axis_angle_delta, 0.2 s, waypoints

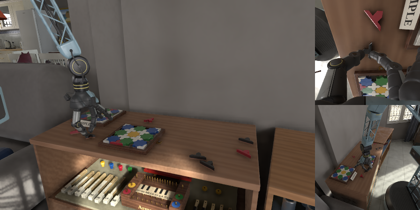R 577 -134 41, 0 0 -100, 90 -44 0, 12, tips 0 -19 176, 30 124 157, 0 16 178, -30 124 157. Base. Camera -278 -477 422, 95 4 -31, 3 -100 -4

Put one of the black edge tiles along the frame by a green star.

position: 0.0 0.0 -0.5; rotation: -0.20 -0.52 0.83 0.2; gripper: 0.3; thumb: 0.0 0.5 0.0; index: 0.0 0.0 0.0; middle: 0.0 -0.6 0.0; ring: 0.0 0.0 0.0
base: 0.0 0.0 0.0
